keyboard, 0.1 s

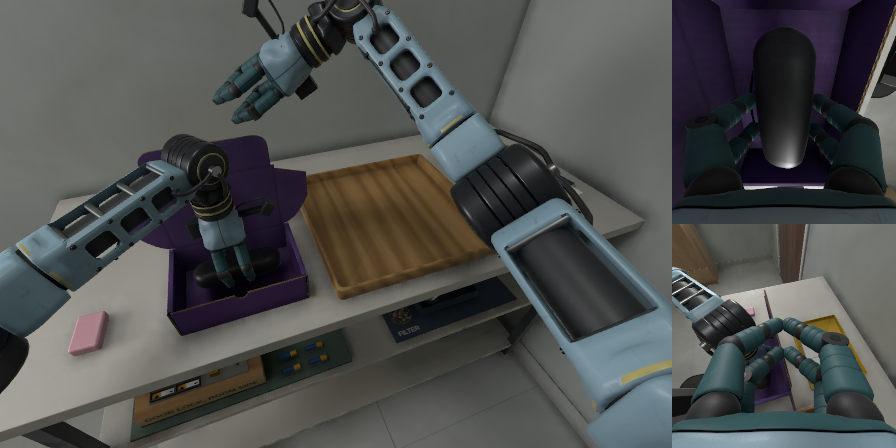R -158 192 473, -83 55 -7, -8 0 100, 0, tips 19 -8 130, 19 6 131, -19 7 130, -19 -7 130. L -184 455 384, 5 100 1, 34 0 -94, 54, tips 19 35 131, 19 -36 131, -19 -35 131, -19 35 131. Base. Head -16 42. Camera 520, 0 68 74, 100 0 0

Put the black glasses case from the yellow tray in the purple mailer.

R> a2 f1 s1 L> f6 x15
